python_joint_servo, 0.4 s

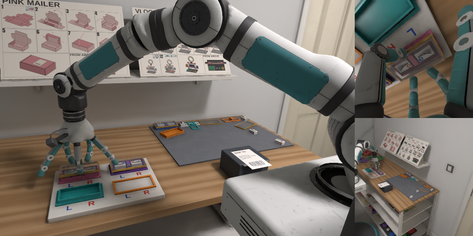R joints -44 55 65 0 60 44, 551 475 57, 0 0 -100, 100 0 0, 55, tips 0 -35 146, 102 -33 138, 21 29 147, -21 29 147, -103 -34 137. Torso joints 701. Base. Camera -149 446 453, 87 -36 -34, -37 -93 4
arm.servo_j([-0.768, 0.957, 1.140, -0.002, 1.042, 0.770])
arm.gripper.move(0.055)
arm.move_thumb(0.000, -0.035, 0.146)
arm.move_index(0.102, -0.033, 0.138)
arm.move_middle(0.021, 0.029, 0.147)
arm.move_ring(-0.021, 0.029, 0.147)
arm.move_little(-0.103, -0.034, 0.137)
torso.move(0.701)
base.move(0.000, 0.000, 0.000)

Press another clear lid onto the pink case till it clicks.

arm.servo_j([-0.768, 0.971, 1.136, -0.002, 1.031, 0.767])
arm.gripper.move(0.040)
arm.move_thumb(0.000, -0.032, 0.146)
arm.move_middle(0.020, 0.028, 0.146)
arm.move_ring(-0.020, 0.027, 0.146)
arm.move_little(-0.104, -0.034, 0.137)
